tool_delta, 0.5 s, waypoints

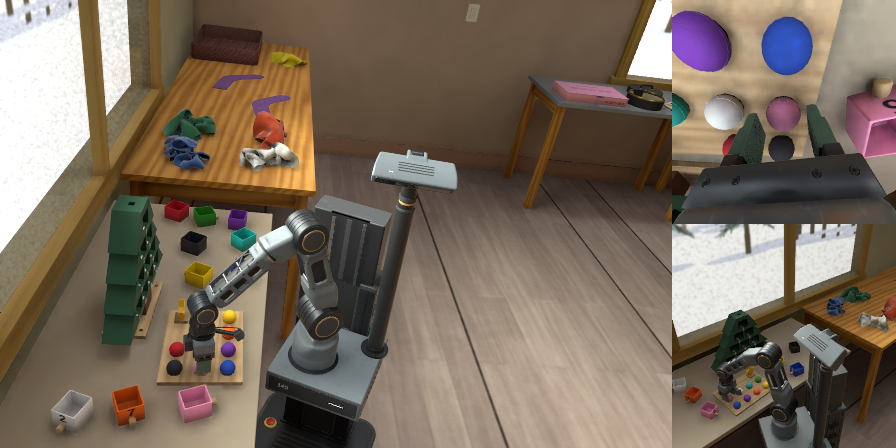R -218 1208 1208, 0 100 0, 35 0 -94, 53. Base. Camera 1261, 7 51 86, 99 -13 0

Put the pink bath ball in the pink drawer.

R500499517501500500493 B500500500
